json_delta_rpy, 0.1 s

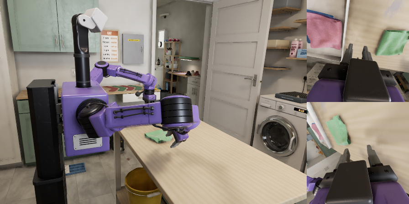R 462 -62 902, -7 66 -75, 8 -74 -67, 55. L 465 281 955, 0 1 -100, 9 -100 -1, 32. Base. Camera -8 -959 1357, 37 90 -24, 93 -37 2

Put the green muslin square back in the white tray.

{"right": {"position": {"x": -3.9, "y": -8.2, "z": 5.8}, "rotation": {"roll": -0.5, "pitch": 0.0, "yaw": 0.0}, "grip": 0.65}, "left": {"position": {"x": -0.6, "y": -17.9, "z": -5.0}, "rotation": {"roll": -0.1, "pitch": 0.1, "yaw": 0.7}}}
